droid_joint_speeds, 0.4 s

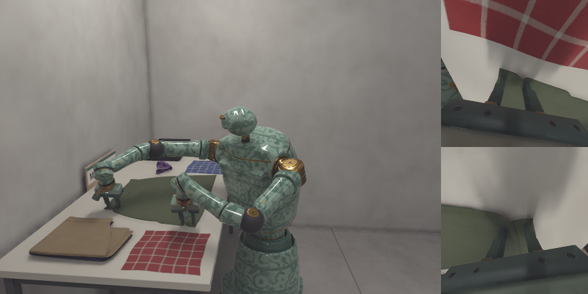R joints 120 29 -113 49 -126 125 -72, 661 -370 797, -26 -27 -93, 71 -71 1, 36. L joints 92 14 -66 94 134 -122 -16, 494 -16 797, -27 -26 -92, 70 -72 0, 36. Torso joints 119. Base. Camera 1206 1000 1436, -64 -73 -25, -75 66 0

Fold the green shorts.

[0.02, 0.03, 0.00, 0.10, 0.00, 0.01, 0.06, 0.74, 0.00, -0.04, 0.00, -0.06, -0.02, 0.00, -0.03, 0.74, 0.000, 0.000, 0.000, 0.000]
